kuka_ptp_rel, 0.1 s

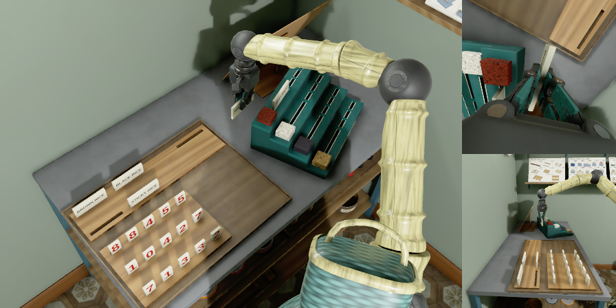R joints 139 29 28 83 -42 -69 92, 867 -306 186, 2 1 -100, 94 35 2, 8. Torso joints 499. Base. Camera -47 293 1337, 52 -31 -80, -52 -85 0

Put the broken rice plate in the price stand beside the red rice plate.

PTP_REL {A1 1.24, A2 1.48, A3 -0.26, A4 0.47, A5 -0.60, A6 -0.90, A7 -1.51}
GRIP(0.2)
